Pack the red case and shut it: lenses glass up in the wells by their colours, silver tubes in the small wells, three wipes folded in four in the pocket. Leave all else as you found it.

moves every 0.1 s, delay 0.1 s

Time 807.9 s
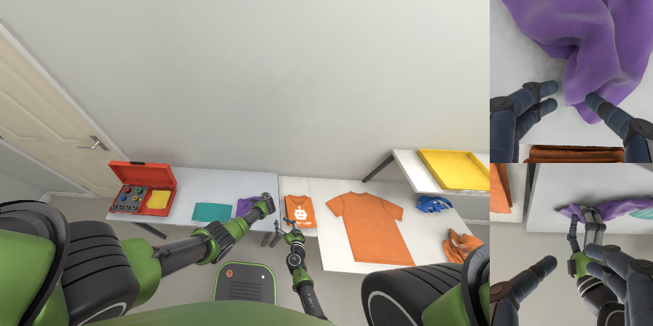C553 R549723320464547581408500460031t500475646i512523647m488524646e559644199 L530749349499600500513500599030t500525646i512477646m488477647e475645282

hold
hold
hold
L499501499
L498502499
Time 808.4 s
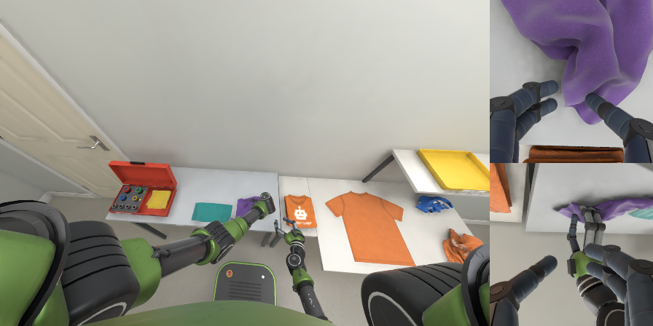C553 R549722320464547581408500460031t500475646i512523647m488524646e560644199 L530749349499600500513500599030t500525646i512477646m488477647e475645282

L497503499
L496503499
L496503499
L496504499
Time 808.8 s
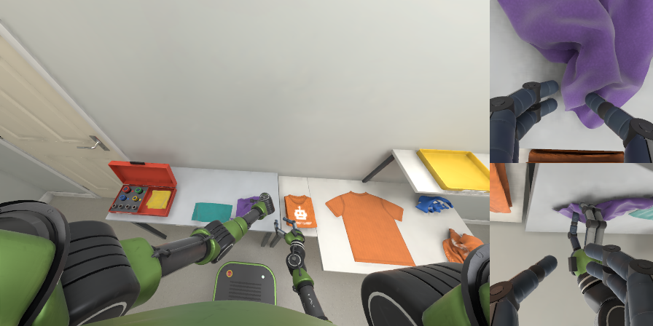C553 R549722320464547581408500460031t500475646i512523647m488524646e560644199 L529750349499600500513500599030t500525646i512477646m488477647e475645282

L497504499
L497503499
hold
hold
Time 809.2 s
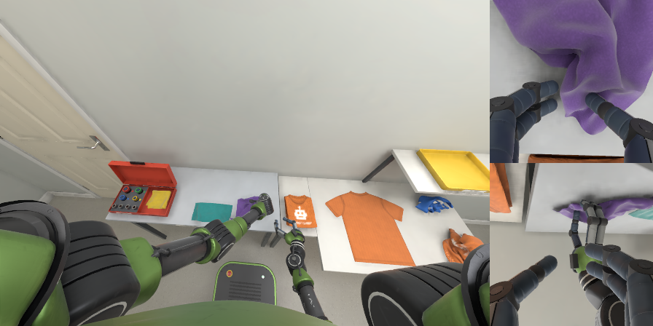C553 R549722320464547581408500460031t500475646i512523647m488524646e560644199 L528751349500600500513500599030t500525646i512477646m488477647e476645283

L499499499
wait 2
Lt500495500i500505500m500505500
hold
Lt500495500m500505500
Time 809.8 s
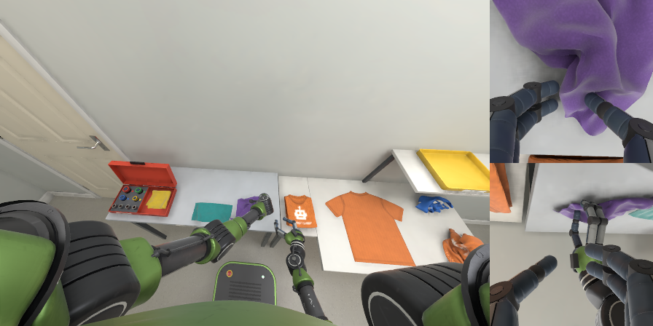C553 R549722320464547581408500460031t500475646i512523647m488524646e560644199 L528751349499600500513500599026t500522646i512479646m488479647e475645283

Lt500495500i500505500m500505500
Lt500495500i500505500m500505500
Lt500495500i500505500m500505500
Lt500495500i500505500m500506500
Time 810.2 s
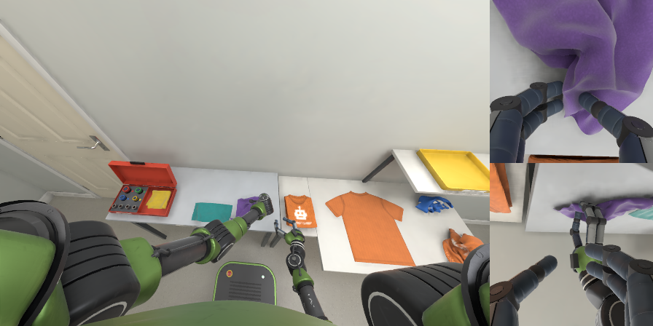C553 R549722320464547581408500460031t500475646i512523647m488524646e560644199 L528751349499600500513500599013t500515646i512486646m488486647e475645282

Lt500495500i500505500m500506500
Lt500495500i500505500m500506500
Lt500495500i500505500m500506500
Lt500495500i500505500m500506500
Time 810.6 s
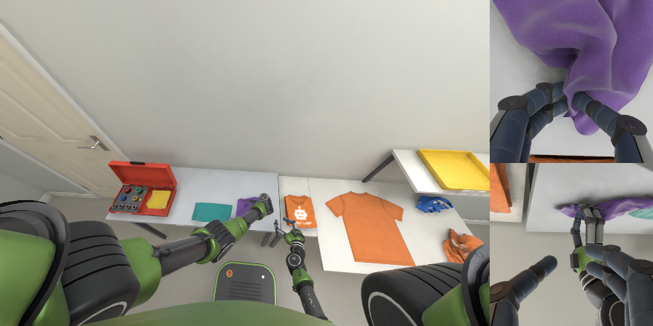C553 R549722320464547581408500460031t500475646i512523647m488524646e560644199 L528751349499600500513500599001t500510646i512491647m488492647e475645283

Lt500495500i500505500m500506500
Lt500494500i500505500m500507499
Lt500493499i500506499
Lt500495498i500504498m500505498
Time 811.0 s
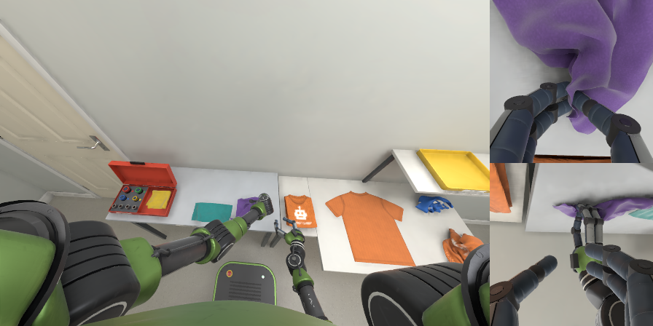C553 R549722320464547581408500460031t500475646i512523647m488524646e560644199 L528751349499600500513500599000t500507647i512493648m488496648e475645283

Lt500488494i500510495m500511495
Lt500483491i500514493m500515493
Lt500481490i500516493m500517492
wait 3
L499496499500500499500
L498492498500500498500
L497487498500500497500
L495483497500501496500
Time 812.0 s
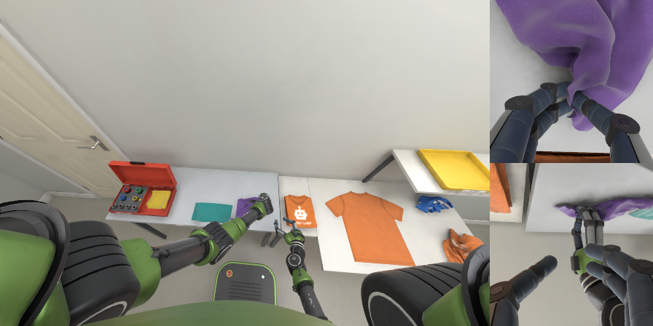C553 R549722320464547581408500460031t500475646i512523647m488524646e560644199 L527749349501600500513500599000t500507647i512493648m488496648e472647280

L495479497500501496500
L494477497500501495500
L494476497499501495500
L492476496499502494500
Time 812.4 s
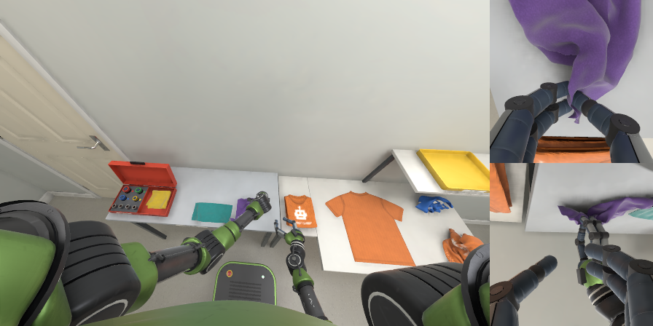C553 R549722320464547581408500460031t500475646i512523647m488524646e560644199 L526741348507600500514499599000t500507647i512493648m488496648e465651274

L491476496500502492500
L490477496500502490500
L489477496500502489500
L489477495500502489500
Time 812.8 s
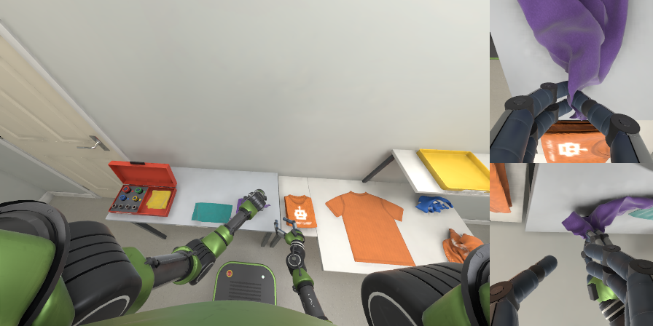C553 R549722320464547581408500460031t500475646i512523647m488524646e560644199 L523733347518598499517498599000t500507647i512493648m488496648e457653267

L489477495500502489500
L489477496500502490500
L489478496500502490500
L489478496500502490500
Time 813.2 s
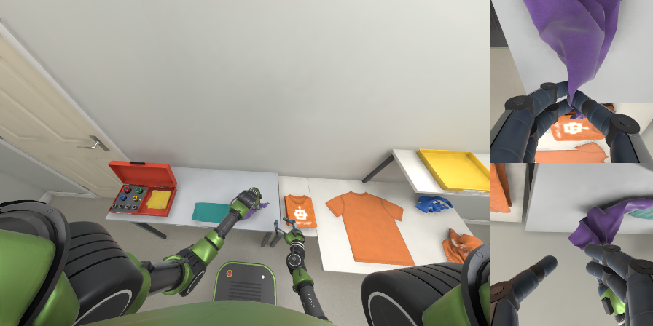C553 R549722320464547581408500460031t500475646i512523647m488524646e560644199 L520725346530595498519496598000t500507647i512493648m488496648e451655260

L490480495500502491500
L491483497500501492500
L493487497499501494500
L495491498499501496500
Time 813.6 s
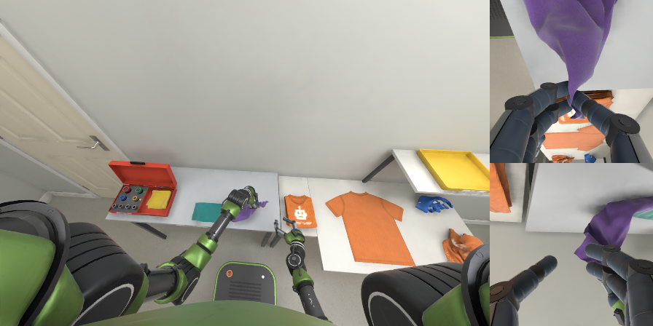C553 R549722320464547581408500460031t500475646i512523647m488524646e560644199 L517719345539592498520494598000t500507647i512493648m488496648e447655256

hold
L499497499
hold
L500499499
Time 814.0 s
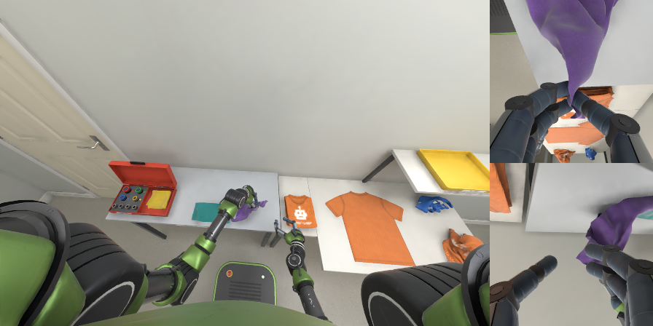C553 R549722320464547581408500460031t500475646i512523647m488524646e560644199 L516717344541591496520495598000t500507647i512493648m488496648e447655255

hold
hold
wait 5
R499499500500500498500t500498500i500502500m500502500
R499498501499499495500
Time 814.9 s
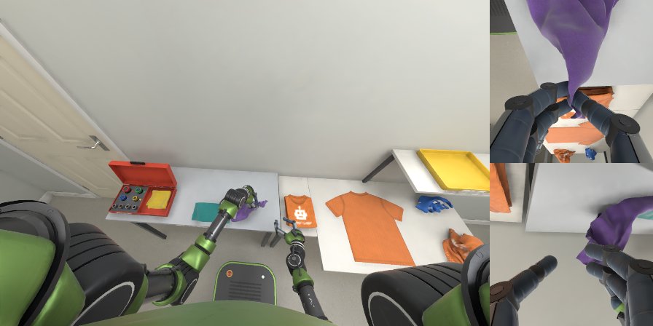C553 R549722320465547581408500460032t500475646i512524647m488524646e560644199 L516717344541591496520495598000t500507647i512493648m488496648e447655255

R498497502498497492500i500502500
R497496502497496490500
R497495503496496488500 L500500500501501500500
R496495503495495486500
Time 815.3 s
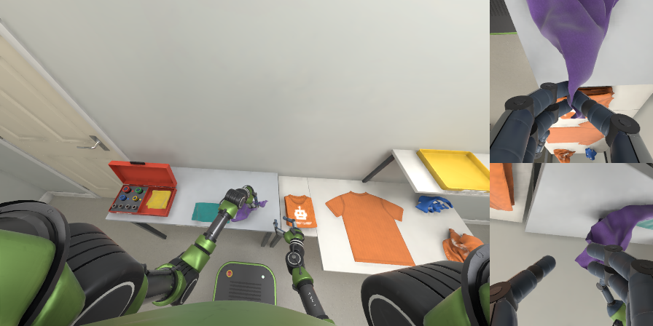C553 R548721321467554578411509456035t500473646i512526647m488526646e563644200 L516717344541591496521494598000t500507647i512493648m488496648e447655255

R496494503495495485500
R496494503495495485500 L499499499
R497494504495495485500 L499499499501501500500
R497495504495495485500
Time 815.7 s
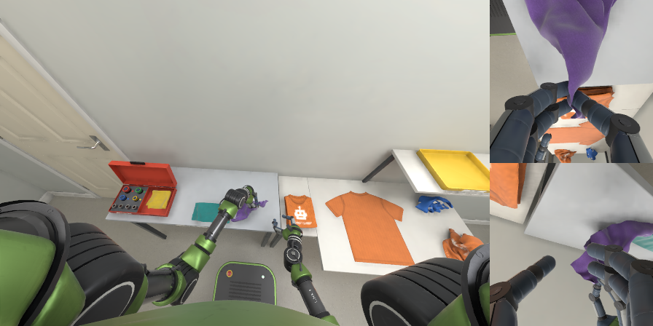C553 R547720322474564572416522450035t500473646i512526647m488526646e566645201 L516717344541591497522494597000t500507647i512493648m488496648e446655255

R496494504496495485500
R496495503496495485500 L500500499500501500500
R496495504495495485500
R496494504495495485500
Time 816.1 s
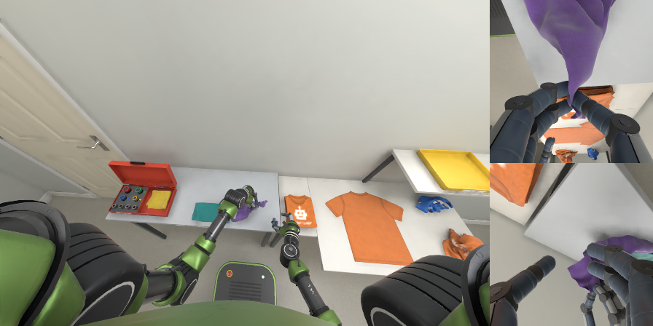C553 R547718324481571567424533444035t500473646i512526647m488526646e569645203 L516717344541591497523493597000t500507647i512493648m488496648e446655255

R496494505495495485500 L499499499501501500500
R496494505495495485500
R496494505495494486500
R496494505494494487500 L500499500500501500500
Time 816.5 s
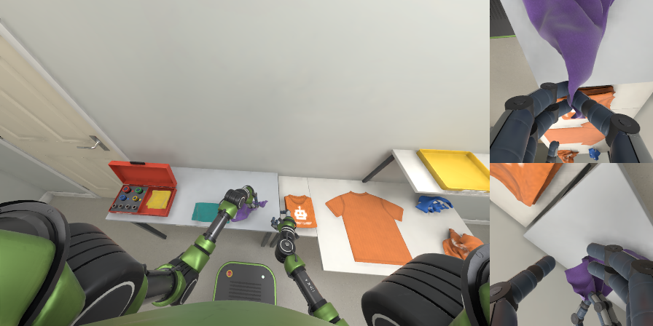C553 R545716326492579561436543436035t500473646i512526647m488526646e571647208 L516717344541591497524493597000t500507647i512493648m488496648e446655255

R496494507492493491500
R496493509490491494500 L500499499501501500500
R497492511488490496500 L499500499501501500500
R497491511488490496500
